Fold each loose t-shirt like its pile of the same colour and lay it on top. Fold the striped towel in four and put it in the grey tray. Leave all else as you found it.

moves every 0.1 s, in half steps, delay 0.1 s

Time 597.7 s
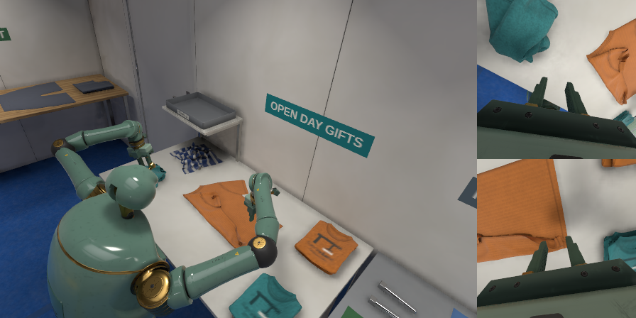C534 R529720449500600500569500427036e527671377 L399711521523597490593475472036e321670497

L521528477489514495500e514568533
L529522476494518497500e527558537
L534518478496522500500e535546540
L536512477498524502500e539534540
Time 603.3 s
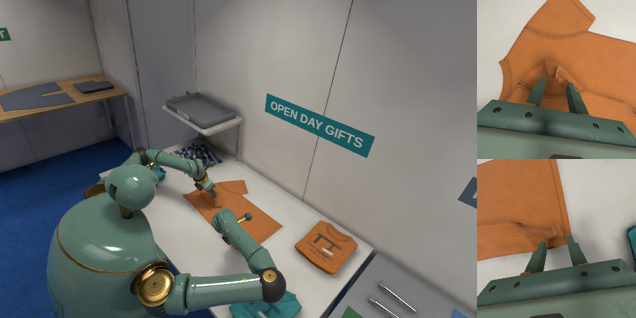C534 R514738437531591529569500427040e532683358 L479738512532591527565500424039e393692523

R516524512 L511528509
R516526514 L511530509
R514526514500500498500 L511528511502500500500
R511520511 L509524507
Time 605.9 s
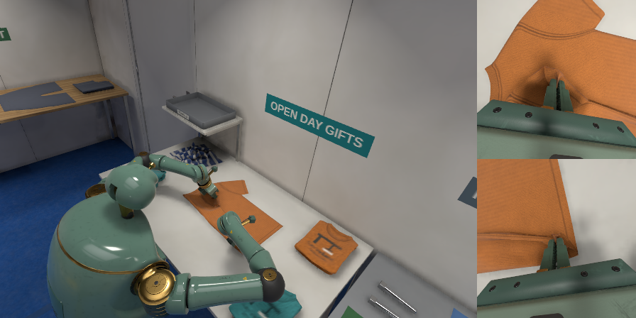C534 R518746442531591529569499427004e532688361 L482747516532591527565500424004e396698522

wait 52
R498496496 L495490495
R495492495 L491482489498500502500
R493488493498500502500 L484472484
R491486491 L479466480497500504500
R491486491498500502500 L477460477497500504500
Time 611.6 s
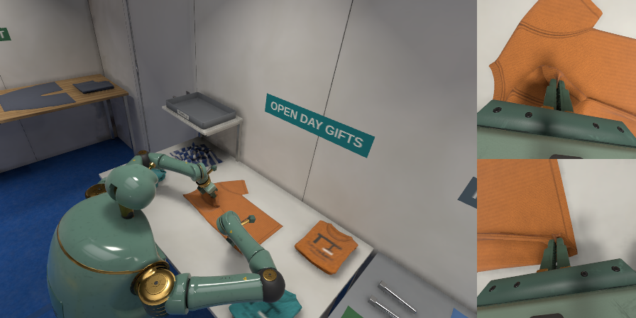C534 R518745441531591528569500427004e532687360 L480744514531591527564500424004e395696523

R491486489496500502500 L475460475495500505500
R488486487497500504500 L473460473495500505500
R488488487 L471462473495500507500
R488490487498500502500 L470464471
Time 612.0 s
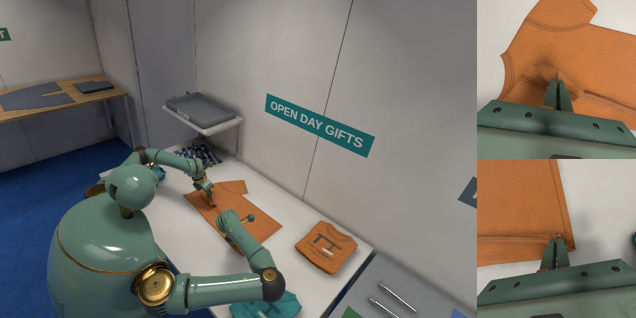C534 R516742439529592526569500427004e532685359 L475736509529593524564500424004e393690523

R486490488 L470464471497498504500
R486490486498500502500 L468466470495498505500
R486490486498500502500 L468466470495498505500
R486492486498500502500 L466468470497498504500
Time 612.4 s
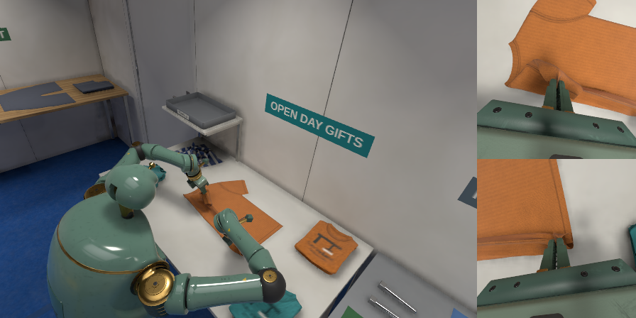C534 R513740436527593526569500427004e532684358 L469728503525594521565499424004e391683523

R486492486 L466470470495498505500
R484494486498500500500 L466472470495498505500
R486494488498500502500 L468474472497498504500
R489496489498500502500 L473480477499498504500
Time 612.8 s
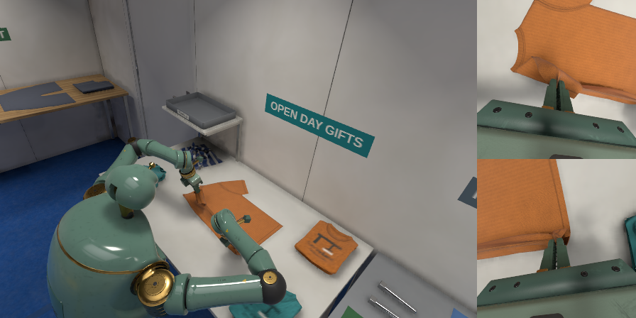C534 R510738433526593525569500427004e532683357 L462722496522596518566499425004e388677523

R491498491 L482488484
R495498495 L489494491498500502500
L496496497
hold
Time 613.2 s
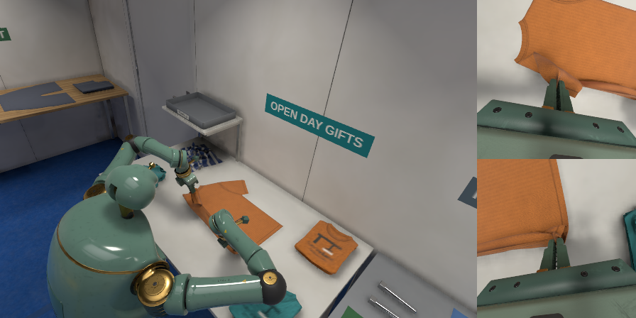C534 R508738431525594524569500427004e532683356 L458719493520596518567500426004e386674522

hold
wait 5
R496502497498500502500 L493502493498498502500
R493504495496500502500 L486506486495498505500
R489504491497500504500 L479508478493498507500
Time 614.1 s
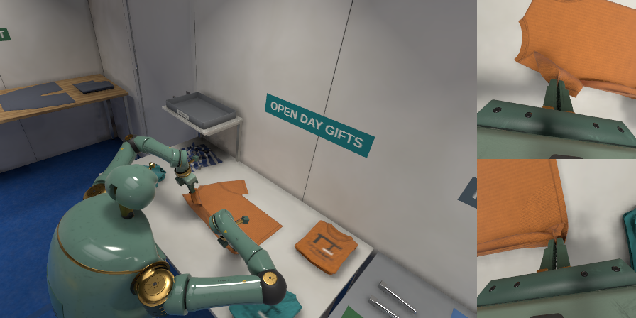C534 R508738431525594523569500427004e532683356 L457719492519597517567499426004e386674522

R487506490495502505500 L473512473491496509500
R486508488493502507500 L468516470491496509500
R486510488493500507500e500498502 L468520470489496511500
R486510486495500507500 L468522470489496511500
